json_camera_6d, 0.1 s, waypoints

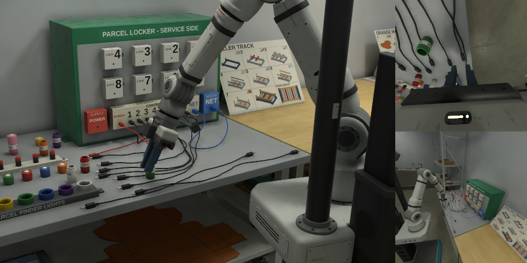R -137 93 1381, -40 91 12, 44 30 -84, 21. Base. Camera 618, 2 -95 -33
{"arm": {"position": [-0.137, 0.093, 1.381], "rotation": [0.805, 0.281, 0.523, 0.443, 0.302, -0.844], "gripper": 0.021}, "base": [0.000, 0.000, 0.000]}

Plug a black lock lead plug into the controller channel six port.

{"arm": {"position": [-0.149, 0.113, 1.380], "rotation": [0.740, 0.293, 0.605, 0.534, 0.291, -0.794], "gripper": 0.021}, "base": [0.001, 0.000, 0.000]}
